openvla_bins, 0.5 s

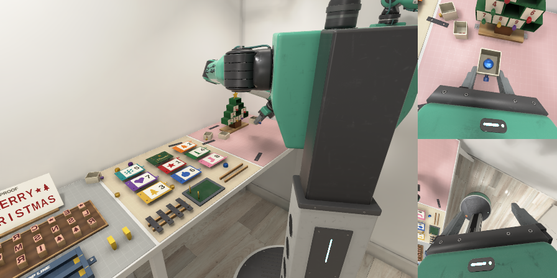R 726 -358 938, 5 90 43, 98 4 -20, 110. L 293 -108 1295, -39 55 74, 72 -33 61, 47. Base. Camera 1366, -6 -90 -43

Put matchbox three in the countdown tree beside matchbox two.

128 128 128 128 128 128 255 116 66 196 128 128 128 101 128 128 128
